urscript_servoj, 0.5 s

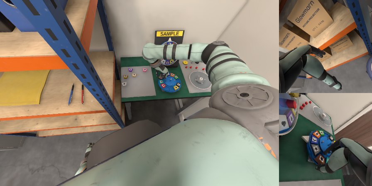R joints 56 58 -70 90 130 -141 -121, 397 -351 349, -2 -2 -100, -76 -65 3, 21, tips 12 16 105, 13 62 106, 5 36 62. L joints -29 16 -20 88 -19 -20 45, 177 243 81, -1 0 -100, -100 0 1, 81, tips 13 10 103, 18 -89 104, 3 -90 105. Torso joints 270. Base. Camera 101 -30 903, 39 -22 -89, -42 -91 4
servoj([0.9731, 1.0069, -1.2207, 1.5753, 2.2707, -2.4569, -2.1156]) # right
rq_move(189) # right
set_thumb([0.012, 0.016, 0.105]) # right
set_index([0.013, 0.062, 0.106]) # right
set_middle([0.005, 0.036, 0.062]) # right
servoj([-0.5072, 0.2740, -0.3527, 1.5446, -0.3385, -0.3506, 0.7835]) # left
rq_move(0) # left
set_thumb([0.013, 0.010, 0.103]) # left
set_index([0.018, -0.089, 0.104]) # left
set_middle([0.003, -0.090, 0.105]) # left
set_torso([0.270])
set_base([0.000, 0.000, 0.0000])

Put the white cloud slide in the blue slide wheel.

servoj([1.0483, 1.0230, -1.3549, 1.5735, 2.3459, -2.4627, -2.0909]) # right
rq_move(191) # right
set_thumb([0.012, 0.017, 0.105]) # right
set_index([0.013, 0.062, 0.105]) # right
set_middle([0.005, 0.037, 0.063]) # right
servoj([-0.5087, 0.2745, -0.3528, 1.5475, -0.3381, -0.3514, 0.7835]) # left
set_middle([0.003, -0.089, 0.105]) # left
set_base([0.000, 0.000, 0.0002])
